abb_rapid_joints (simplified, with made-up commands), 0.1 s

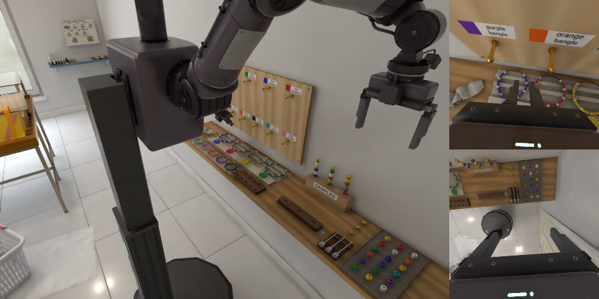R joints 4 139 -12 99 -74 47 100, 370 -506 522, 0 0 -100, 0 -100 0, 110. L joints 6 7 21 86 -17 -56 2, 586 404 143, 59 12 -80, 10 -99 -8, 21. Torso joints 881. Base. Camera -215 -731 793, 48 71 -51, 82 -57 -2
T_ROB_R: MoveAbsJ [3.7,138.8,-11.5,99.4,-73.8,46.9,99.7], v10, fine, tool0;
T_ROB_R: g_MoveTo 110.0;
T_ROB_L: MoveAbsJ [6.0,7.3,20.8,86.1,-17.3,-56.0,2.0], v10, fine, tool0;
T_ROB_L: g_MoveTo 21.2;
Set_torso [880.7];
Set_base [0.0,0.0,0.0];

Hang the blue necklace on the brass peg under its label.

T_ROB_L: MoveAbsJ [12.2,10.7,27.8,73.0,-24.8,-53.6,0.0], v600, fine, tool0;
Set_base [0.1,0.0,0.0];
